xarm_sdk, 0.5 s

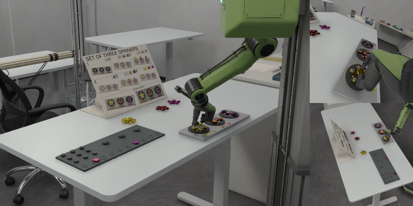R 133 -502 37, 16 -16 -97, -69 -73 1, 7, tips 18 31 107, 18 62 108, 7 44 67, -10 41 59. Camera 283 1114 668, 2 -95 -32, -100 -2 0
arm.set_servo_cartesian([132.7, -502.3, 36.7, 179.6, -13.0, -43.1])
arm.set_gripper_position(65)
arm.move_thumb(17.5, 30.6, 106.9)
arm.move_index(18.3, 61.6, 108.2)
arm.move_middle(6.6, 44.3, 66.6)
arm.move_ring(-9.7, 41.4, 59.4)

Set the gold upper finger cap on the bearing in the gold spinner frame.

arm.set_servo_cartesian([132.0, -502.3, 29.9, 179.6, -12.9, -43.7])
arm.set_gripper_position(0)
arm.move_thumb(18.4, 33.6, 105.2)
arm.move_index(18.8, 57.9, 106.7)
arm.move_middle(6.6, 44.4, 66.7)
